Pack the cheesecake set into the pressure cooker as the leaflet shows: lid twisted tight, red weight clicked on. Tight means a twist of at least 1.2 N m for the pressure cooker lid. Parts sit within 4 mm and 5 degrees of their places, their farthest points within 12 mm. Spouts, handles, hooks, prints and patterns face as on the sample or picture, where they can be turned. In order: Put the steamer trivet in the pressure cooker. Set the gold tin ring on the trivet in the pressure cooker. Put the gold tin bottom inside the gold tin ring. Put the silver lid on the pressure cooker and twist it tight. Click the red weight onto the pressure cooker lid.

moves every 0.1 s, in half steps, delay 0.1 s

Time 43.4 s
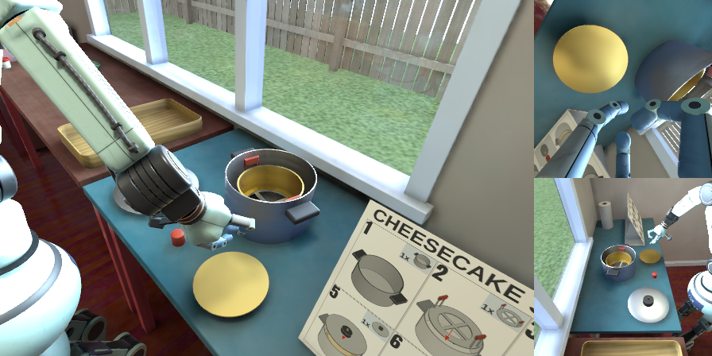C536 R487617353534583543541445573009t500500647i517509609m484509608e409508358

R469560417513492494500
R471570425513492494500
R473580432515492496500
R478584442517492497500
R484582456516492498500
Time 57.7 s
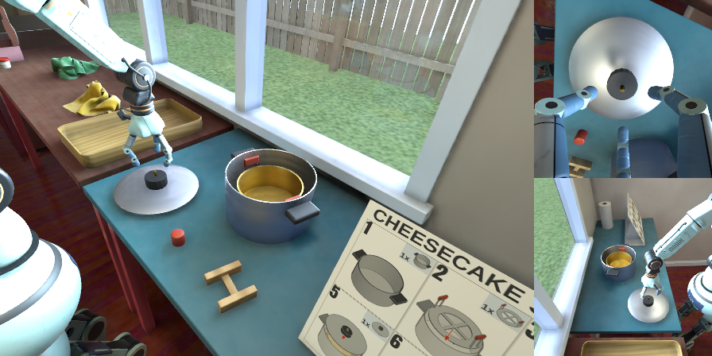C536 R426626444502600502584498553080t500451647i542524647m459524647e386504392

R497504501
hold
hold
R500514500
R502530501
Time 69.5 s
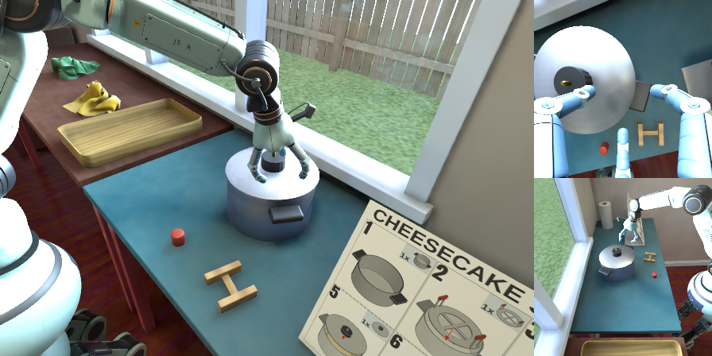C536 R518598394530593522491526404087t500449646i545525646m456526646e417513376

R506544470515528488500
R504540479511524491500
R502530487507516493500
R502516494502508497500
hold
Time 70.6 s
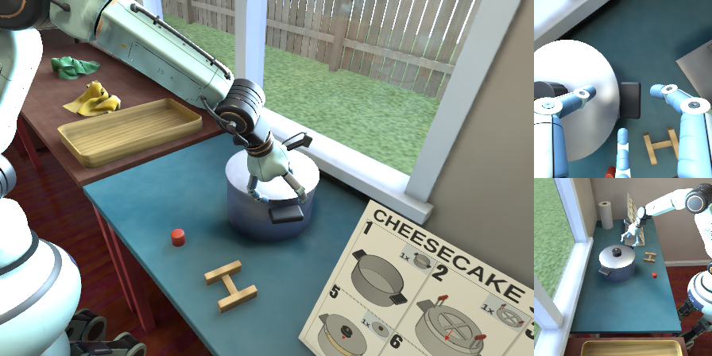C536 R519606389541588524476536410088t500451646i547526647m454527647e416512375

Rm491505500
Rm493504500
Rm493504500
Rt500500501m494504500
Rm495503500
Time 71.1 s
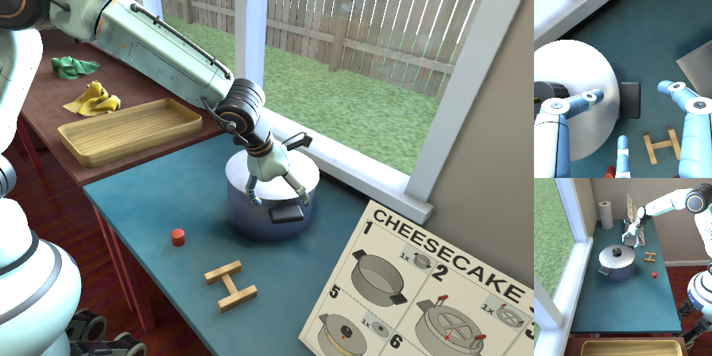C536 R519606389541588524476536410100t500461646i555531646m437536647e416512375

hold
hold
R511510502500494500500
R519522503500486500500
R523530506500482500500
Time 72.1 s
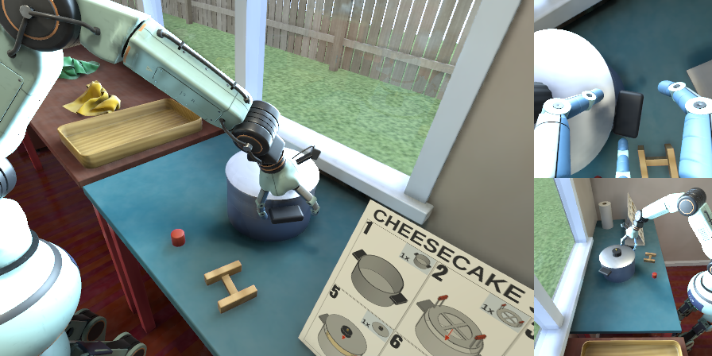C536 R524615390537588529489536407104t500460647i555531646m434539647e425519374

R502524504t500503499
R504528505499500502500t500507498
R502528504t500510497
Rt500513498
R501526503t500517498
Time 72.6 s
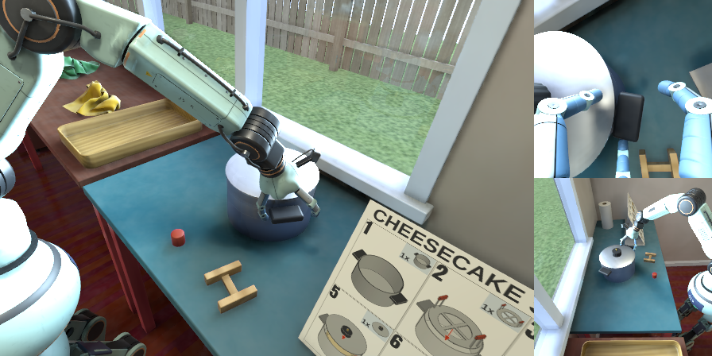C536 R525616390538587532489539408104t500459645i555531646m434539647e426519374

Rt500519499
Rt500506501m506496500
Rt500501501m514492503
Rt500503500m514492502
Rt500506500m521489503
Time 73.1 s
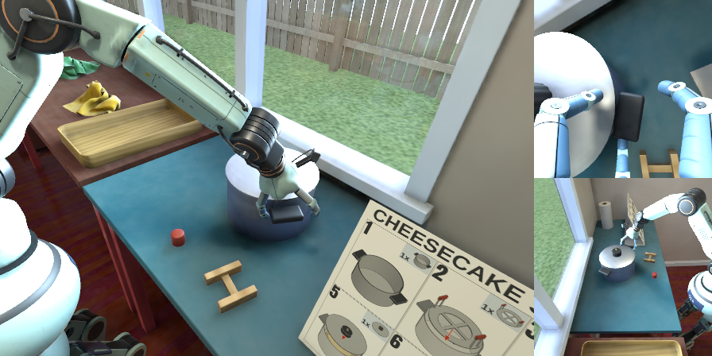C536 R525616390538586533489539409101t500459646i555531646m437535647e426519374

Rt500510500m522490503
Rt500514499
Rt500518499
Rt500521498
Rt500522497m520490502
Rt500522495
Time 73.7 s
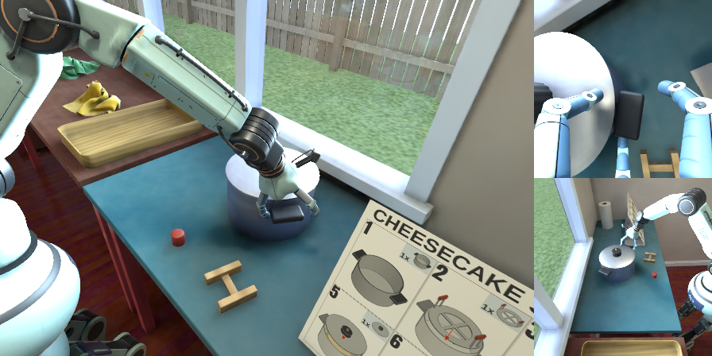C536 R525616390538586533489540409098t500461647i555531646m440535648e426519373

Rt500521494
Rt500519493
Rt500518493
Rt500516493
R500526500491500503500t500516495
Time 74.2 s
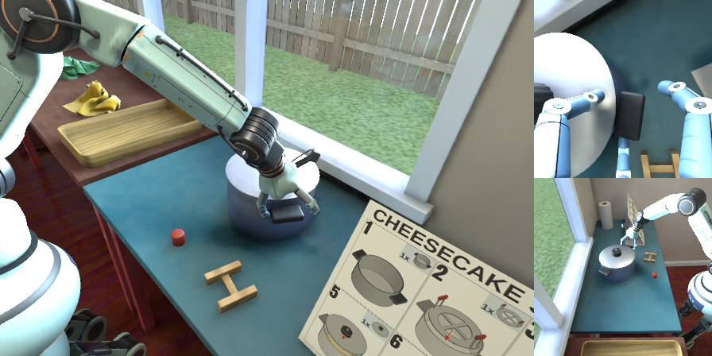C536 R525616391538586533488540409098t500462646i555531646m440536648e426519374

R496526499491502503500t500515496
R494524498492504502500t500515499
R493524500492504502500t500516500
R494524501t500517501
R496526502t500519500
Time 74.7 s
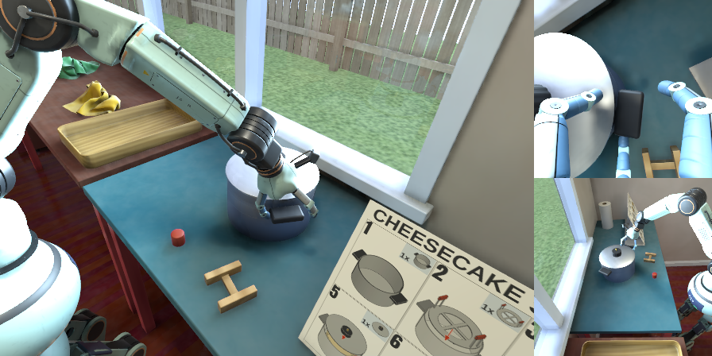C536 R524616390539587531484540410097t500459647i555531646m443535649e425518374

Rt500520498
Rt500520496
Rt500520493
R493528503489500505500t500517493
R490528501489504505500t500514493
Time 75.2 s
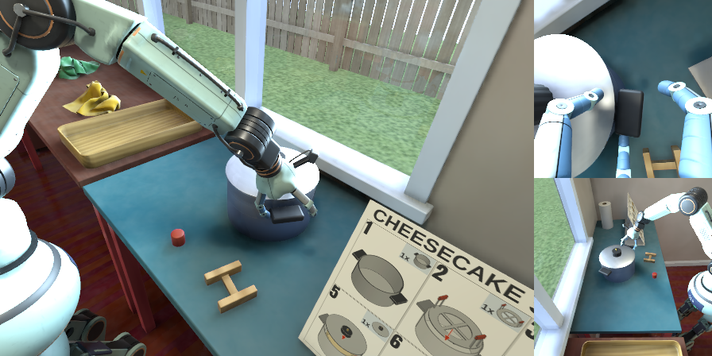C536 R524616390540586531484540410097t500460648i555531646m444535649e424518374

R488526499491504503500t500515493
R488524499491504503500t500516494
R492524502491502503500t500517496
Rt500518498
Rt500517501
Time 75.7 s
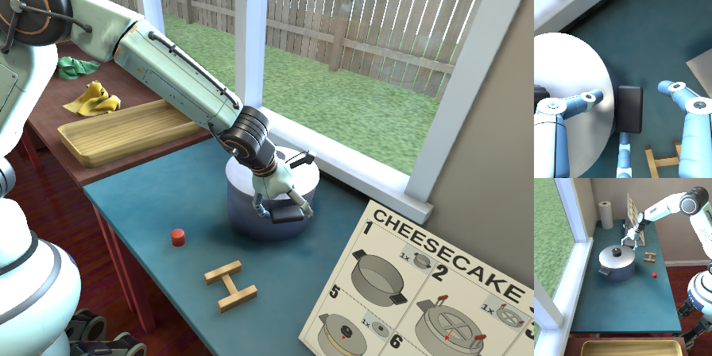C536 R522617390541587528479539410092t500461644i555531646m450533649e423517375

Rt500513503
Rt500512504m502500502
Rm497504501
Rt500510500m494506500
Rt500508497m489508498
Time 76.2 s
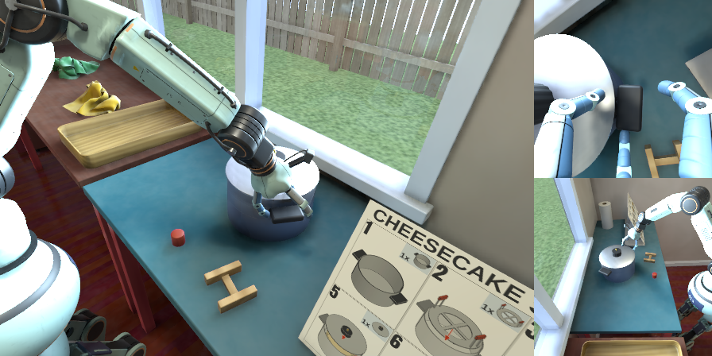C536 R522615389542586529480540411091t500462650i555531646m450533651e422517374

Rt500504494m489506498
Rt500498494m494503499
R498528503t500499494m498500500
Rt500502496
Rt500506500
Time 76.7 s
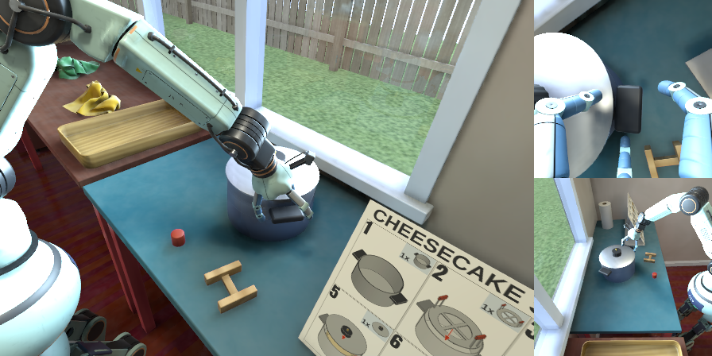C536 R522617389541587528480539410103t500458642i555531646m439540649e423517375

Rt500506502
hold
hold
hold
R495504504t500502503i494497500m497498497
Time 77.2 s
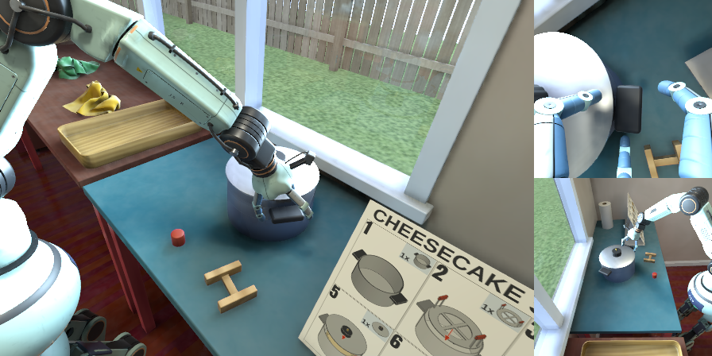C536 R522617389541587528479539410102t500459643i555531646m439540649e423517375

R491484503t500508503i489494500m502495497
R483456501t500508502i489494500m503495497
R472432496494498501500t500503501i489494500m507494499
R460426495491494503500t500502501i489494500m509494500
R451438498485488504500i490494500m511494500
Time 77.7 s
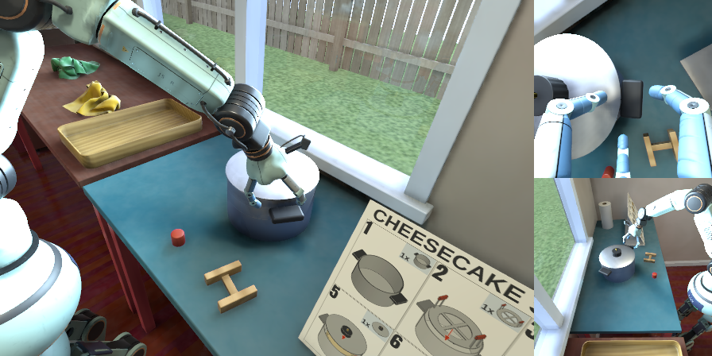C536 R516604389539589525481534408080t500466647i540523646m445532647e414511375

R436468503479480506500t500502500i490494500m510494500
R420496504474476507500i495497500m510494500
R415516506473476508500i496498500m510494500
R415524506473476508500i496498500m510494500
R417530505473474508500m510494500
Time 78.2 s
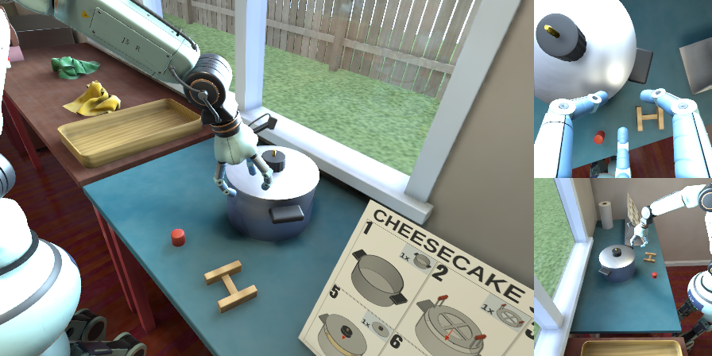C536 R495603390530595511499511401060t500467647i531518647m460523647e399505377

R417534505473474508500m510494500
R419538506473476508500t500503499i496498499m503498499
R422540506473476508500t500510497i487493496m510494497
R425544505473476508500t500501500i498499500m503499500
R426548506473476508500t500496501i504502501m503499501
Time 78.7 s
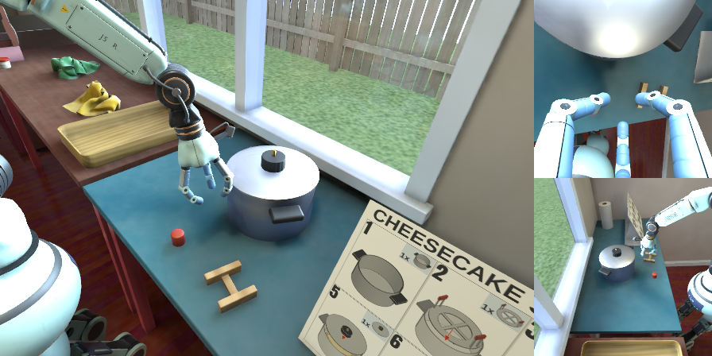C536 R475613390524597494521489403041t500473645i522513645m471517645e391502379

R429552506473476508500
R432556505474476509500i504502501
R440562503476476508500
R449562504477478506500
R465550503482484505500
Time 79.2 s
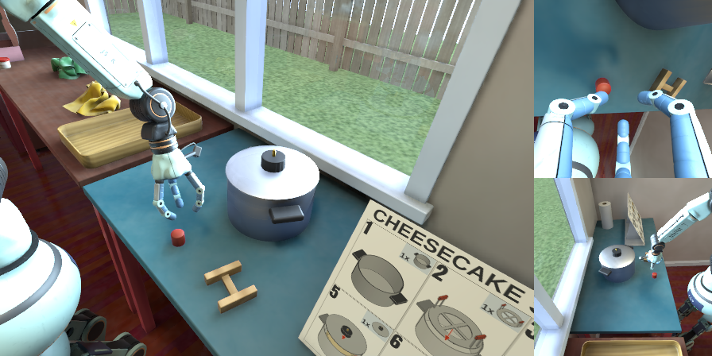C536 R457628391521594475543468416049t500467646i528516647m472517647e391503383

R479534503488490504500
R490518501
R496506499499498502500
hold
hold
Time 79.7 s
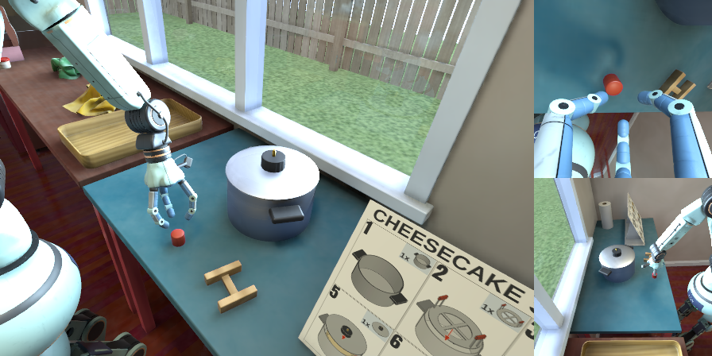C536 R453634391521593469549462422049t500467646i528516647m472517647e395506388

R503512499
R503526499
R500540500
R498546499
R500544500
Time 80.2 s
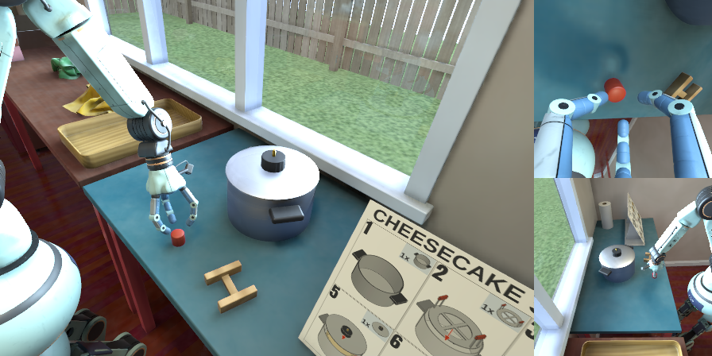C536 R453641391521593469549463421049t500467646i528516647m472517647e399508391

R500538500500500500500
R500532500
R500524500
R500512500
hold
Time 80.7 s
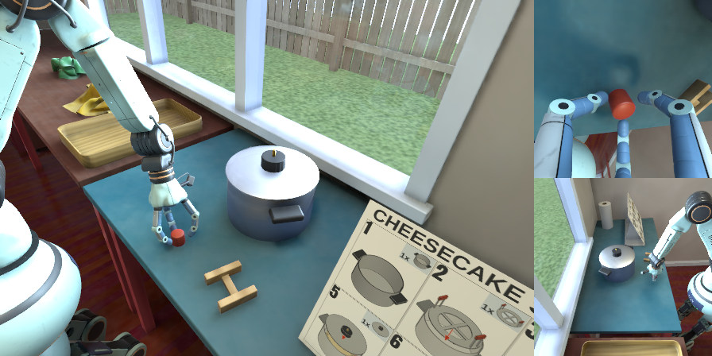C536 R453649391521593468549462421049t500467646i528516647m472517647e406513396

hold
R500502500t500505500i495497500m505497500
Rt500512500i490494500m510494500
R500502500i490494500m510494500
Rt500511500i490494500m510494500
Rt500507497i489494495m511493495
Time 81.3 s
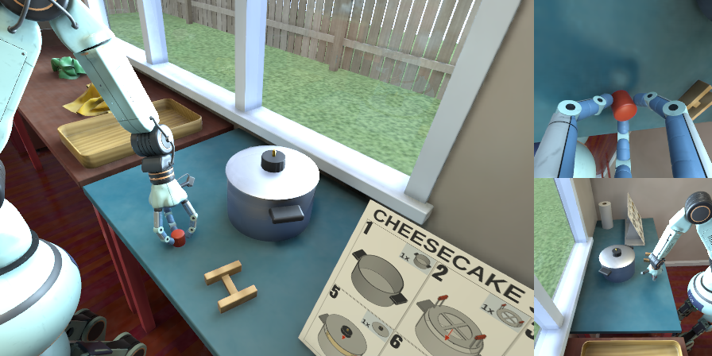C536 R453650391521593469549462421032t500477647i521512647m479513647e407513396

R500498500t500519490i474485483m526485483
R500486500t500529480i463478468m537478468
R502470501500498500500t500530481i463479469m538479469
R507452504500492500500i463480470m537481470
R516438508500484500500m537481471
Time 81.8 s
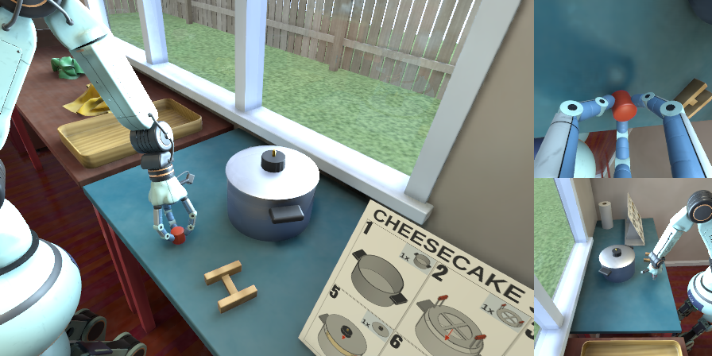C536 R453647392521593469550462422028t500478645i520510646m480510646e404511394

R529426514500476500500
R542416521500472500500m537481471
R548412525500470500500
R550414529498468499500
R555416529498468499500
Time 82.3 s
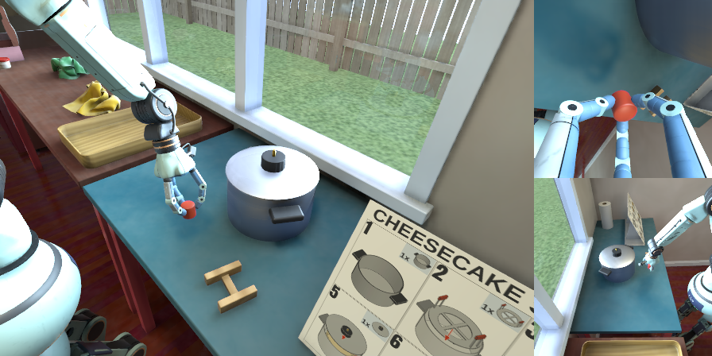C536 R463623397528593475568463437028t500479645i519511646m480510646e391503385

R557420530500470500500
R558422532500468500500
R563422532498468499500
R564424533498468499500
R566430534500468500500m538482471
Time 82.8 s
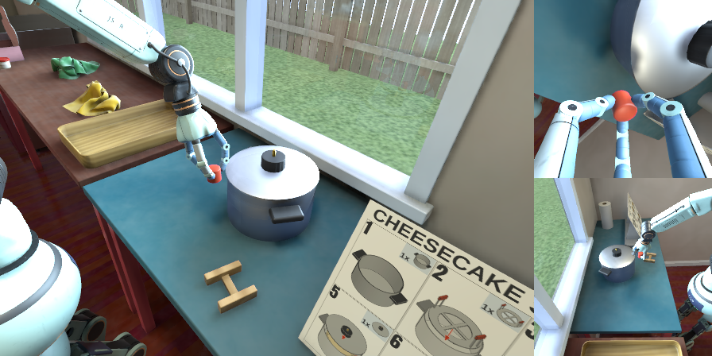C536 R479601406534593484583462460028t500479645i519511646m480510646e389503383

R569434537500468500500
R573438539500468500500
R578448542501468498500
R582460543501470498500
R579486540499472497500
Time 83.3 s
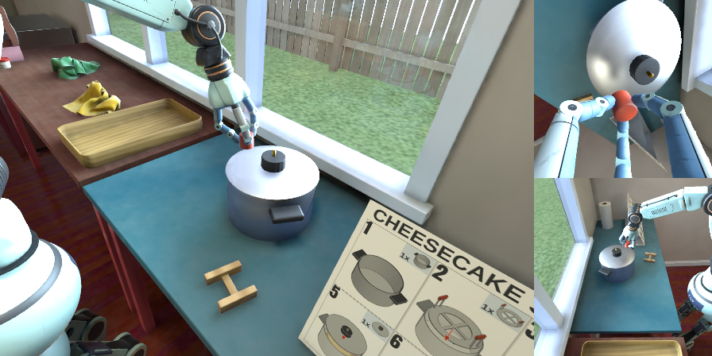C536 R499585416537593495592463486028t500479645i520511646m481511646e401507387

R569510537499474497500
R548524525501480498500
R526524512501486498500
R511516505
R503508502500498500500
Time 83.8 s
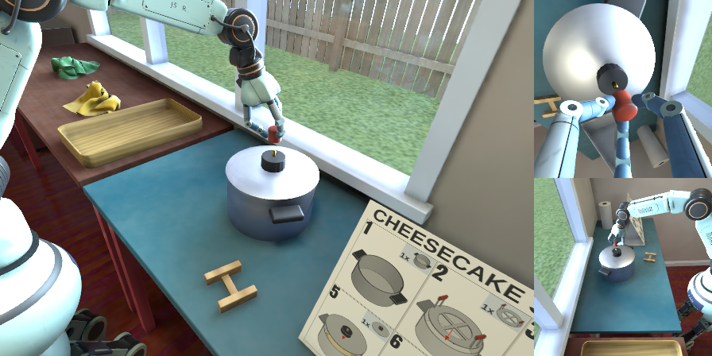C536 R513587424538593501592462503028t500479645i520511646m481511646e410513390

hold
hold
hold
R498512499t500528483i462481470m538482471
R498524499503500499500
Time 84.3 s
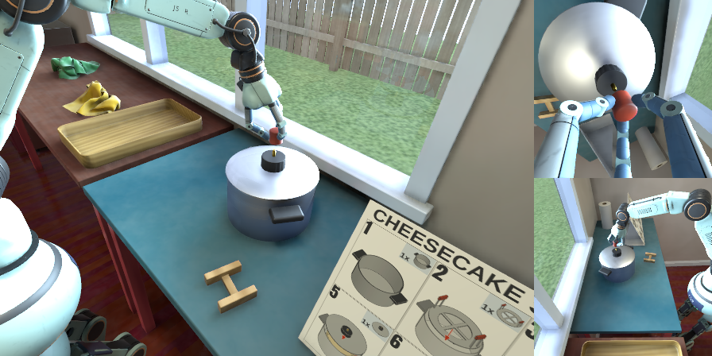C536 R513589424538593502592462504028t500479645i520511646m481511646e411513390

R499526497
R499524497
R498522499
R499518502
R500518500
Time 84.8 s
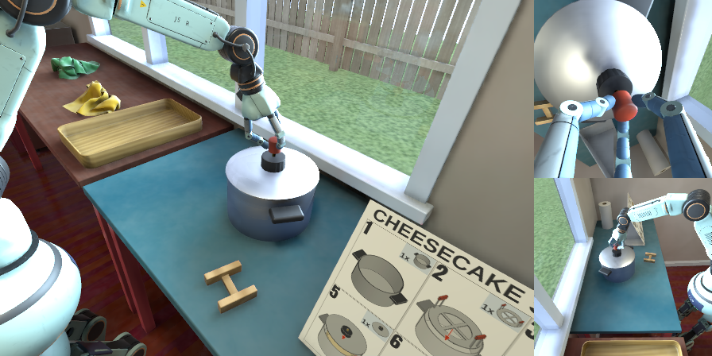C536 R513596423538592503592462503028t500479645i520511646m481511646e412514390

R500520500
R503524499
R503524499
R504524498
R507534500t500526485
